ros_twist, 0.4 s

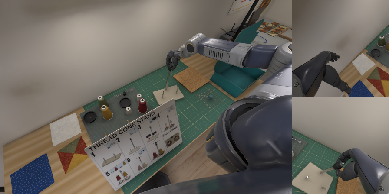R 581 -399 233, -1 -1 -100, 100 2 -1, 16, tips 14 32 124, 25 66 125, 6 60 124, -10 40 61, -21 39 55. L 443 379 371, 0 0 -100, -100 0 0, 96, tips 15 12 123, 21 -106 124, 4 -106 125, -13 -107 122, -28 -104 102. Base. Head -23 54. Camera 100 -29 740, 54 -23 -81, -39 -92 0

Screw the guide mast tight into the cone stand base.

right_twist: {linear: {x: -0.001, y: 0.000, z: -0.001}, angular: {x: 0.01, y: 0.01, z: -1.27}}
right_gripper: {position: 0.001}
right_thumb: {thumb_x: 0.000, thumb_y: -0.004, thumb_z: 0.002}
right_index: {index_x: 0.000, index_y: 0.000, index_z: 0.000}
right_middle: {middle_x: 0.001, middle_y: 0.005, middle_z: 0.004}
right_ring: {ring_x: 0.000, ring_y: 0.002, ring_z: -0.006}
right_little: {little_x: -0.002, little_y: 0.001, little_z: -0.006}
left_twist: {linear: {x: 0.000, y: 0.001, z: 0.000}, angular: {x: 0.00, y: 0.00, z: 0.00}}
left_gripper: {position: 0.096}
left_thumb: {thumb_x: 0.000, thumb_y: 0.000, thumb_z: 0.000}
left_index: {index_x: 0.000, index_y: 0.000, index_z: 0.000}
left_middle: {middle_x: 0.000, middle_y: 0.000, middle_z: 0.000}
left_ring: {ring_x: 0.000, ring_y: 0.000, ring_z: 0.000}
left_little: {little_x: 0.000, little_y: 0.000, little_z: 0.000}
cmd_vel: {linear: {x: 0.000, y: 0.000}, angular: {z: 0.000}}
head: {pan: 0.00, tilt: 0.00}
